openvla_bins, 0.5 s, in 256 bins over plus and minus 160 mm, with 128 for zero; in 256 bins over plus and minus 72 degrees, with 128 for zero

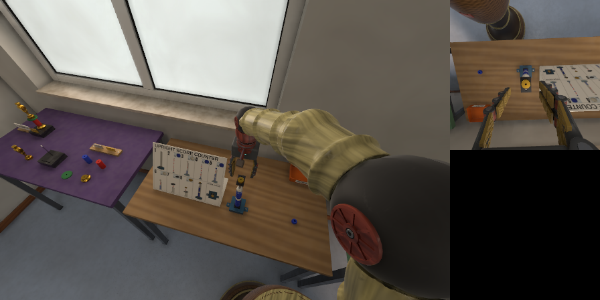R 72 91 746, 0 65 76, -97 -20 17, 68. Camera 991, 0 -65 -76

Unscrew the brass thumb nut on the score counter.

126 136 137 128 128 128 92
